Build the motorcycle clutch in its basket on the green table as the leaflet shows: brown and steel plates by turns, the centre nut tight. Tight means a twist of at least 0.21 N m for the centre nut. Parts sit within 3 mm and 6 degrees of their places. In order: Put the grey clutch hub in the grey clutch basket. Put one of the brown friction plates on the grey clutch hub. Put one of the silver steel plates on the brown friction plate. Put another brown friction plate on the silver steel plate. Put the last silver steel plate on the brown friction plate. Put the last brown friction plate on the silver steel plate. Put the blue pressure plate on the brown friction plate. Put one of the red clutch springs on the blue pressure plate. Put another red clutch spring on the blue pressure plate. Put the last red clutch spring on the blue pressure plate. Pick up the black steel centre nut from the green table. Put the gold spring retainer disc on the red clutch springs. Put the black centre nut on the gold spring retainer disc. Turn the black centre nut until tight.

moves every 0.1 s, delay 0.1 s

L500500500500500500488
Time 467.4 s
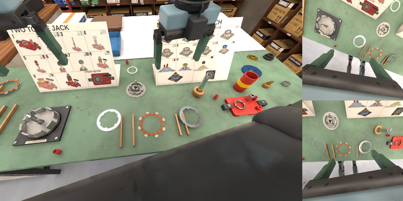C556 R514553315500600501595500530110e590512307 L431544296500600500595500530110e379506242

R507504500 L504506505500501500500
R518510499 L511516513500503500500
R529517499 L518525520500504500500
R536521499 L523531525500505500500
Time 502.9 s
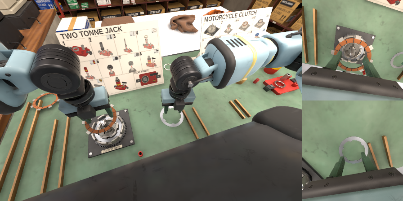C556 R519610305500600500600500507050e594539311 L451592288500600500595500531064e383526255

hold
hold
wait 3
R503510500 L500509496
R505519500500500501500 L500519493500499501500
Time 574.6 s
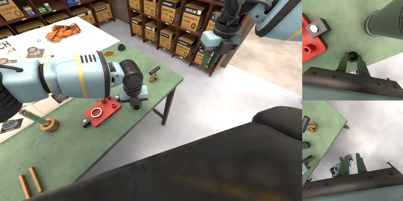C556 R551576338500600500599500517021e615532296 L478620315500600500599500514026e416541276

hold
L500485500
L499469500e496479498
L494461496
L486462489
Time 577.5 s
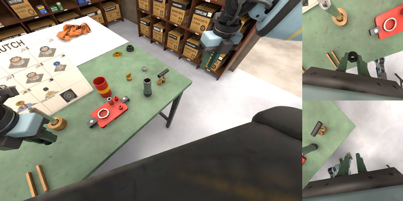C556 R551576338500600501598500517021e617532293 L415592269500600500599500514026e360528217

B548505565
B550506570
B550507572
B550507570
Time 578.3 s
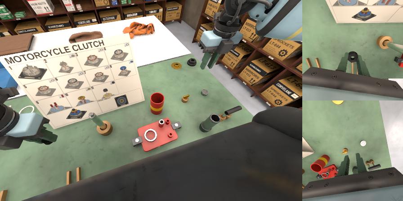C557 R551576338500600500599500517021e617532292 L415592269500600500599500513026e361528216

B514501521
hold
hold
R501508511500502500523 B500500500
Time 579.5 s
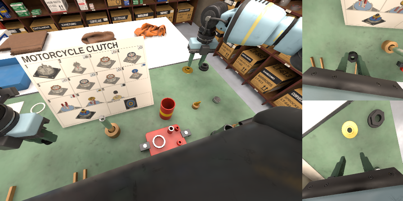C556 R552598368500600499600500500044e601539307 L415592269500600500599500513026e360528216

R502529538501506500500
R501525530501505500500
R500518521501504500500
R500509511
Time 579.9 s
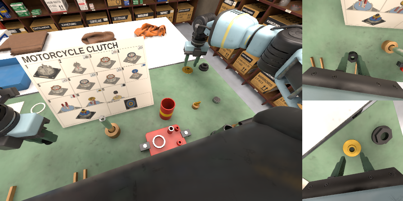C556 R553610383500600499600500492044e586545313 L415592269500600500599500513026e360528216

R499502504
hold
hold
R500500500
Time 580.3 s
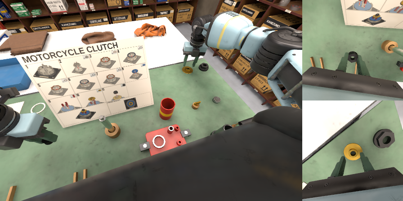C556 R553612385500600500600500491044e582547315 L415592269500600500599500513026e360528216

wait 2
R501509500
R502517500
R501518500
R500514500
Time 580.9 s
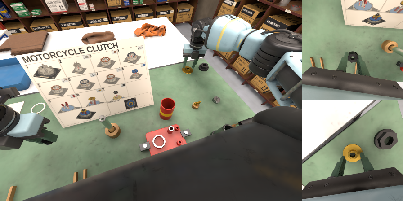C556 R553615385500600500600500491044e581548315 L415592269500600500599500513026e360528216

R500508500
hold
hold
R500500500500500500474
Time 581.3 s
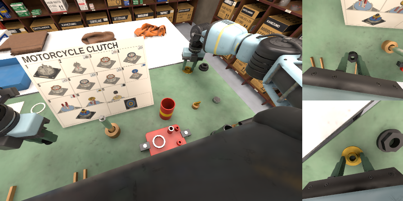C556 R553619385500600500600500491044e580550315 L415592269500600500599500513026e360528216

hold
hold
hold
hold
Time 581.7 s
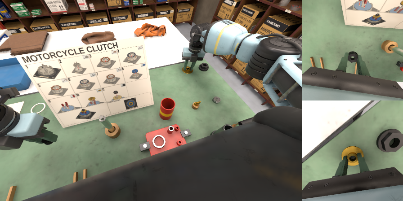C556 R553619385500600500600500491029e580550315 L415592269500600500599500513026e360528216

hold
R500485497
R498471492
R494466480
R489468467
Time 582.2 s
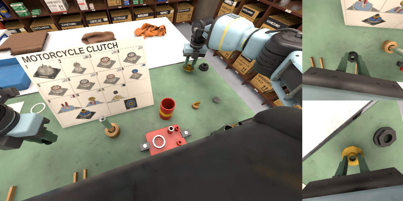C556 R552611382500600500600500491029e584547314 L415592269500600500599500513026e360528216

R485471460
R482475457
R480478456
R477478456
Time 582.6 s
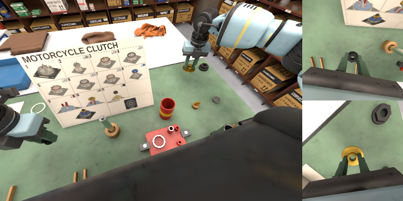C556 R546599365500600501600500491029e597541309 L415592269500600500599500513026e360528216

R475479457e507489496
R473480458e501488499
R470481459e497489501
R467481461
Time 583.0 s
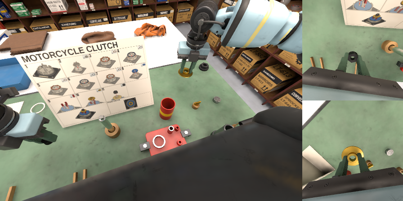C556 R535590346500600501600500491029e601536307 L415592269500600500599500513026e360528216

R465482463
R463482465
R461483467
R459483470e468488511
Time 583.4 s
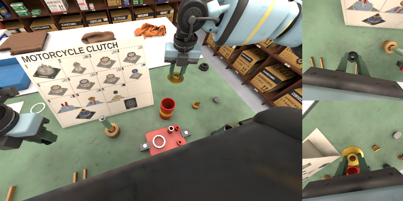C556 R519582330500600500600500491029e594532310 L415592269500600500599500513026e360528216

R457484473e462487511
R455486476e459486509
R454489478
R456492480
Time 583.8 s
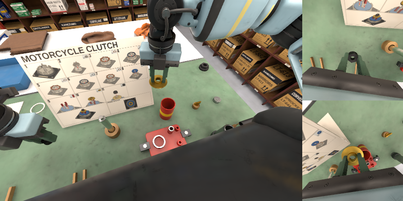C556 R500575318500600500600500491029e578525314 L415591268500600500599500514026e360527216

R464495482
R475501485
R488502491
hold
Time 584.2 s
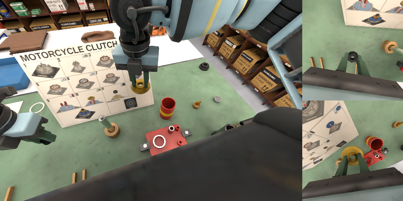C556 R485574311500600500600500491029e562523316 L415591268500600500599500513026e360528216

R500500500
hold
hold
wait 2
B500502501
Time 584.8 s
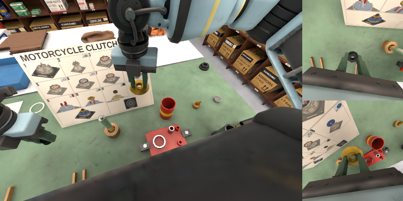C556 R485574311500600500600500491029e562523316 L415591268500600500599500513026e360528216

B500505503
B500507504
B500510505
B501512506
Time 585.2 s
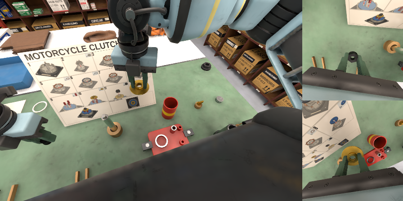C556 R485574311500600500600500491029e563523316 L415591268500600500599500513026e360528216

B501514507
B500516509
B500519510
B500521511
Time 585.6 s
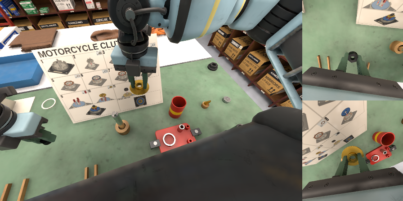C557 R485574311500600500600500491029e563523315 L415591268500600500599500513026e361528216

B500523512
B501525513
B501527514
B500529516
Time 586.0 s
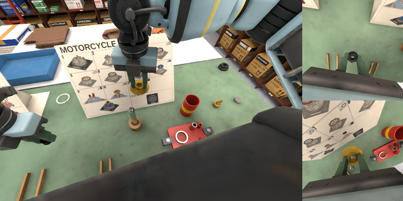C556 R485574311500600500600500491029e562523316 L415591268500600500599500513026e360528216

B500530517
B500532517
B500533517
B501535518
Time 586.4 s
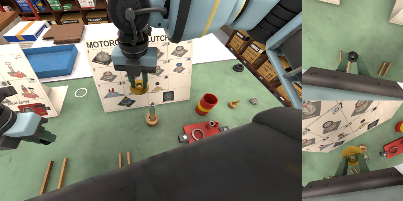C556 R485574311500600500600500491029e564523316 L415591268500600500599500513026e362528217

B501536519
B500537519
B500537520
B500538520
